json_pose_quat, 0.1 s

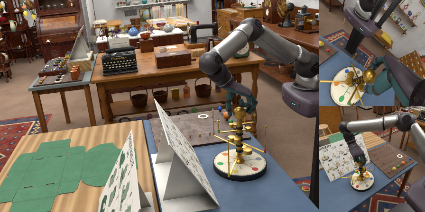R 458 295 241, 0 0 -100, -99 -12 0, 58, tips 15 11 125, 24 83 125, 7 83 125, -10 40 66, -21 40 59. Base. Camera 773 1422 736, -1 -93 -36, -99 5 -9
{"arm": {"position": [0.458, 0.295, 0.241], "rotation": [0.002, 0.747, -0.665, 0.001], "gripper": 0.058, "thumb": [0.015, 0.011, 0.125], "index": [0.024, 0.083, 0.125], "middle": [0.007, 0.083, 0.125], "ring": [-0.010, 0.040, 0.066], "little": [-0.021, 0.040, 0.059]}, "base": [0.000, 0.000, 0.000]}

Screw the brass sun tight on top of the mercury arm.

{"arm": {"position": [0.458, 0.295, 0.240], "rotation": [0.002, 0.746, -0.666, 0.001], "gripper": 0.049, "thumb": [0.015, 0.016, 0.125], "index": [0.024, 0.078, 0.125], "middle": [0.007, 0.078, 0.125], "ring": [-0.010, 0.040, 0.065], "little": [-0.022, 0.040, 0.059]}}
